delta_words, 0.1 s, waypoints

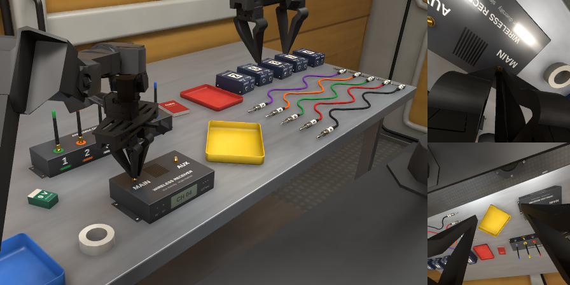R 103 186 700, 9 100 1, -74 7 -67, 66. L -121 395 648, 3 100 -1, -33 0 -94, 8. Camera 1305, 2 46 89, 100 -5 0

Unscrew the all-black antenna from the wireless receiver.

R right 0 tipaway 0 L right 0 tipnear 2 ccw 47 tipleft 1 close 2
